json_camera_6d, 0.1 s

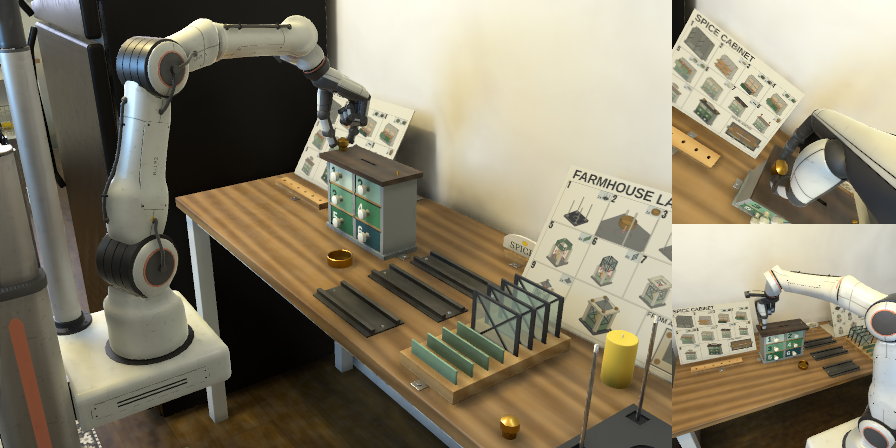R 15 -217 1690, 2 92 40, 84 -23 49, 16, tips 21 40 177, 23 93 178, 9 63 99, -14 58 88, -31 57 79. Base. Camera 694, -2 -92 -39
{"arm": {"position": [0.015, -0.217, 1.690], "rotation": [-0.541, -0.323, 0.776, 0.841, -0.230, 0.490], "gripper": 0.016, "thumb": [0.021, 0.040, 0.177], "index": [0.023, 0.093, 0.178], "middle": [0.009, 0.063, 0.099], "ring": [-0.014, 0.058, 0.088], "little": [-0.031, 0.057, 0.079]}, "base": [0.000, 0.000, 0.000]}

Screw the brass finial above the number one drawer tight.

{"arm": {"position": [0.015, -0.217, 1.689], "rotation": [-0.541, -0.322, 0.777, 0.841, -0.229, 0.490], "gripper": 0.012, "thumb": [0.006, 0.044, 0.177], "index": [0.037, 0.089, 0.178], "middle": [0.009, 0.063, 0.098], "ring": [-0.014, 0.058, 0.089], "little": [-0.030, 0.058, 0.078]}, "base": [0.000, 0.000, 0.000]}
